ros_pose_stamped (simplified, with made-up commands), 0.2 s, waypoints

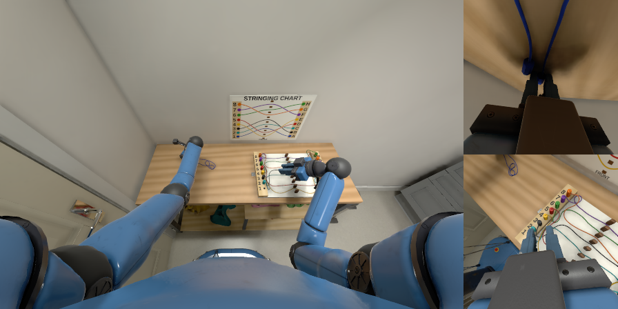R 481 -243 987, 43 56 -71, 79 -61 0, 21. L 684 295 820, 24 52 -82, -91 41 0, 15. Base. Camera 104 -1 1597, 61 -1 -80, -1 -100 0
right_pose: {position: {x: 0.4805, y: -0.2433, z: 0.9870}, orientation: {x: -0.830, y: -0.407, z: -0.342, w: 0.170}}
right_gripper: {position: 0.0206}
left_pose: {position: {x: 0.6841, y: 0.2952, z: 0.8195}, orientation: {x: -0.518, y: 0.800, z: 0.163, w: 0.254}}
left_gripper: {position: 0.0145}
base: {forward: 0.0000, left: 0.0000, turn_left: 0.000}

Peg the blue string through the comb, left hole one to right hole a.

right_pose: {position: {x: 0.4814, y: -0.2435, z: 0.9870}, orientation: {x: -0.826, y: -0.411, z: -0.344, w: 0.174}}
left_pose: {position: {x: 0.6850, y: 0.2956, z: 0.8202}, orientation: {x: -0.518, y: 0.802, z: 0.163, w: 0.251}}
left_gripper: {position: 0.0000}
base: {forward: 0.0001, left: -0.0004, turn_left: 0.000}
